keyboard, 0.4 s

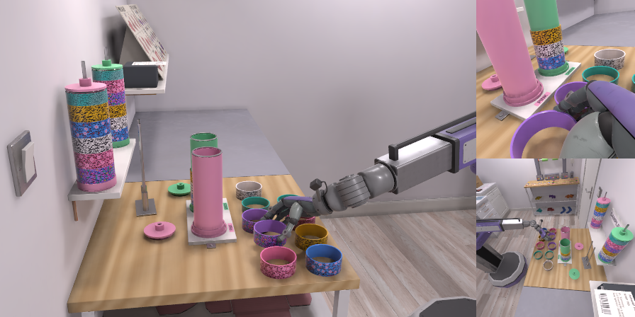R 91 558 1008, -68 68 -28, -39 0 92, 81, tips 15 -3 122, 21 93 122, 4 93 123, -12 87 120, -28 86 105. Base. Camera 611, 0 34 94, 100 0 0

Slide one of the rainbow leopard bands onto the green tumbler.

> a11 r77 w28 x14 thumb 0 2 -1 index -1 -1 0
